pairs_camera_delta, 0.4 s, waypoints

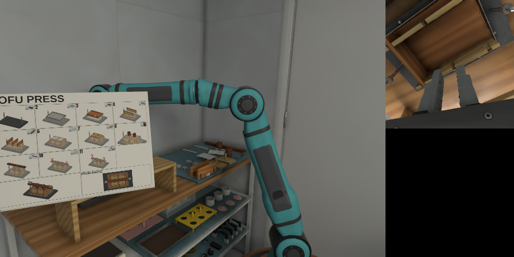R -352 88 1033, -1 98 22, 85 -11 52, 20. Base. Camera 489, 1 -98 -22

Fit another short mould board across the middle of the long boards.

position x=+162 y=+7 z=+80 rotation rx=+0.1 ry=+29.9 rz=+7.2 grip=+3 | base forward=+0 left=+0 turn_left=+0.0
